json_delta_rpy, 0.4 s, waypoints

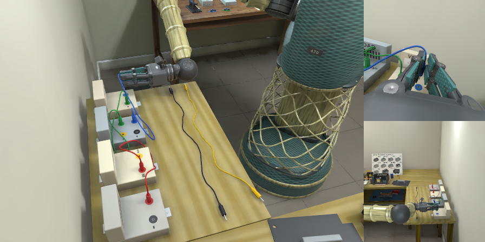R 784 -495 111, 79 -61 0, -61 -79 -1, 11. Base. Camera 1343 184 688, -59 -44 -68, -60 80 0

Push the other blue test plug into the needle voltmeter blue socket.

{"arm": {"position": {"x": -3.6, "y": -3.9, "z": -18.3}, "rotation": {"roll": 0.3, "pitch": -0.1, "yaw": 0.1}, "grip": 0.00}, "base": {"forward": -0.4, "left": 0.0, "turn_left": 0.0}}
